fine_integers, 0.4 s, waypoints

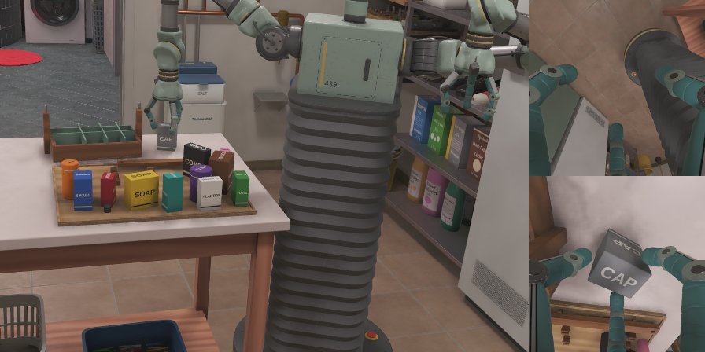R -9 -537 955, 0 0 -100, -9 100 0, 60, tips 0 -38 146, 33 19 147, -33 19 147. L 368 286 1214, 0 0 -100, 34 -94 0, 92, tips 0 53 146, 47 -27 147, -46 -27 147. Base. Camera 2045 -20 1648, -93 -9 -37, -13 99 8
-874,-53683,95477,-1488,31343,-24,6037,0,-3815,14641,3333,1898,14651,-3291,1909,14651,36820,28569,121415,-30943,-5422,10,9165,0,5345,14645,4678,-2743,14692,-4645,-2715,14664,0,0,0

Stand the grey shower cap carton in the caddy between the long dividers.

-870,-53658,95511,-1486,31348,-46,4994,0,-3115,14641,2933,1698,14751,-2891,1709,14751,36831,28636,121393,-30939,-5420,3,9157,0,5291,14640,4651,-2718,14692,-4661,-2667,14664,-2,0,0
